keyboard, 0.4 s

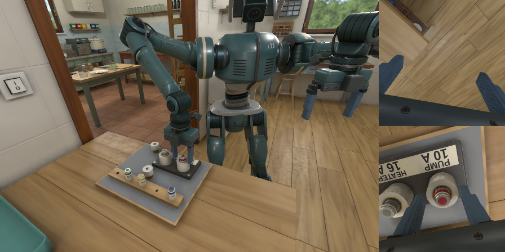R -39 401 497, 0 100 -1, 88 0 -48, 53. L 380 219 446, 0 100 0, 100 0 5, 110. Base. Camera 478, -2 48 88, 100 4 0

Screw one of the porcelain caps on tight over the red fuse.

R> a2 r11 q2 z2
